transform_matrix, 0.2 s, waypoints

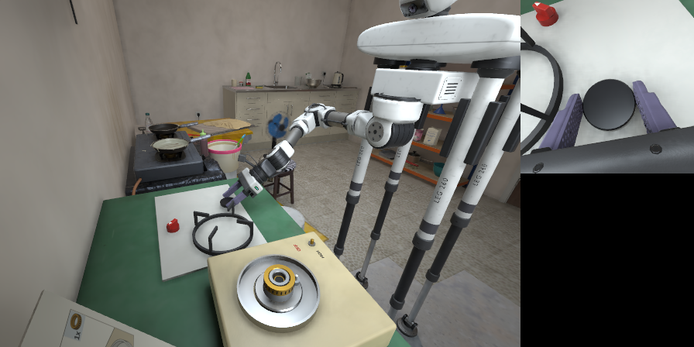R 699 -215 30, 77 -14 -62, -18 -98 1, 57. Base. Camera 937 440 471, -43 -79 -44, -88 47 3
matrix: 0.614 -0.176 0.770 0.699 -0.102 -0.984 -0.144 -0.215 0.783 0.010 -0.622 0.030; gripper: 0.057
base: 0.000 0.000 0.000

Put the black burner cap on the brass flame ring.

matrix: 0.614 -0.176 0.769 0.698 -0.102 -0.984 -0.144 -0.215 0.783 0.010 -0.622 0.032; gripper: 0.047
